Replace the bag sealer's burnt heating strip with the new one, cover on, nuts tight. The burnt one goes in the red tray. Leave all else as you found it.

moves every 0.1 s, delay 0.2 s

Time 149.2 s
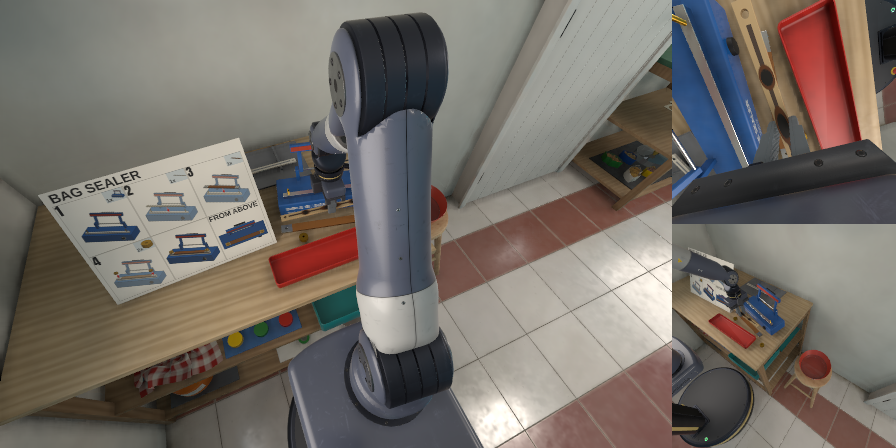C554 R497659375500600500529500404017e512538321 E478554

R501519466500495500500
R501515472499497500500
R501513479499498500500
R500510486500498501500
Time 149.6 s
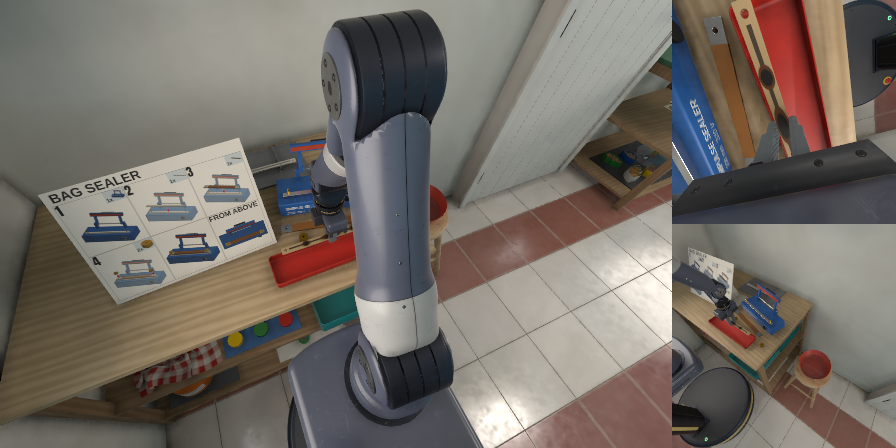C554 R497668358500600500537500407017e511536318 E478554

R500506493
hold
hold
hold
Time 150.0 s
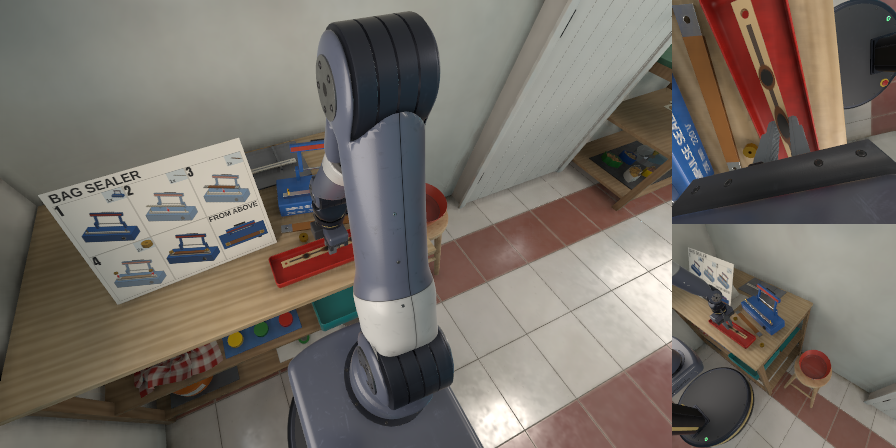C554 R497672353500600500539500408017e509537319 E478554

R501506500
R501512500
R500516500
R500516500
R500513500
